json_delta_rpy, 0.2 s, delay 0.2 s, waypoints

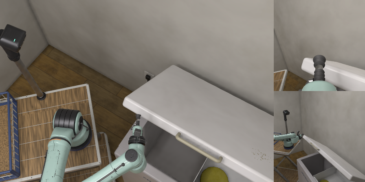R 581 -159 1300, 26 97 4, 95 -26 17, 40. Camera 511 -693 2568, 6 45 -89, 98 -21 -4

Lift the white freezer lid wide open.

{"arm": {"position": {"x": 13.1, "y": -41.5, "z": -88.9}, "rotation": {"roll": 13.2, "pitch": -0.6, "yaw": -11.6}}}
